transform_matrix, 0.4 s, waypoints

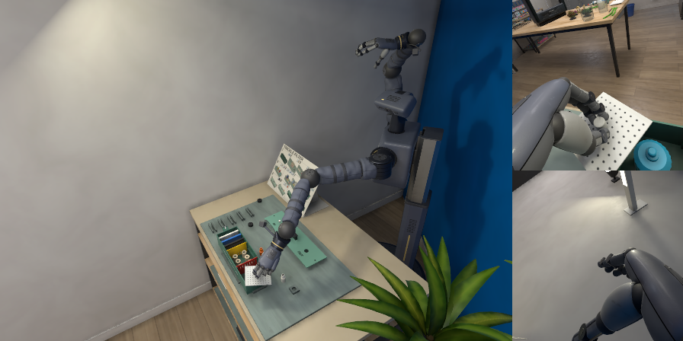R 223 9 826, 68 7 -73, 59 54 60, 96, tips 15 -12 123, 21 106 124, 4 106 125, -13 107 122, -28 104 102. L 398 851 144, 38 19 -91, 11 -98 -16, 9, tips 15 -33 124, 24 -56 125, 6 -58 125, -10 -43 56, -22 -42 51. Base. Camera -142 1558 1219, 48 -70 -53, -85 -52 -10
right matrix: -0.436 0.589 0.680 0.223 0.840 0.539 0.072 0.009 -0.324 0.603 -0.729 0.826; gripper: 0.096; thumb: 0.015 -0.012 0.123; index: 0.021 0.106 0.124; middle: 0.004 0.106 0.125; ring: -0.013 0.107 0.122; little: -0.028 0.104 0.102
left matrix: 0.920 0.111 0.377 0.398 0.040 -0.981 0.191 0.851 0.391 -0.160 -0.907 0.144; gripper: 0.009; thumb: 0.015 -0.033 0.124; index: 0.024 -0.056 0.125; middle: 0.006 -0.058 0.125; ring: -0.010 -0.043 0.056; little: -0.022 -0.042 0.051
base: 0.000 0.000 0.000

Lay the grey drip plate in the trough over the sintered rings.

right matrix: -0.436 0.589 0.681 0.222 0.839 0.539 0.073 0.008 -0.324 0.603 -0.729 0.825
left matrix: 0.877 0.405 0.258 0.527 0.307 -0.886 0.348 0.773 0.370 -0.226 -0.901 0.144; gripper: 0.000; thumb: 0.017 -0.053 0.117; index: 0.022 -0.046 0.121; middle: 0.006 -0.049 0.121; ring: -0.011 -0.043 0.056; little: -0.021 -0.041 0.051
